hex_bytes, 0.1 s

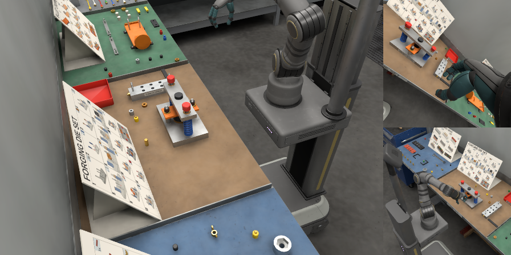R 83 546 1127, 0 100 0, -97 0 -23, 36, tips 13 16 104, 20 64 105, 5 64 105. Base. Camera 825, -4 69 73, 100 5 0

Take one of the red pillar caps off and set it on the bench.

9158CE8018018028357B8800800800800800800800800800800800800
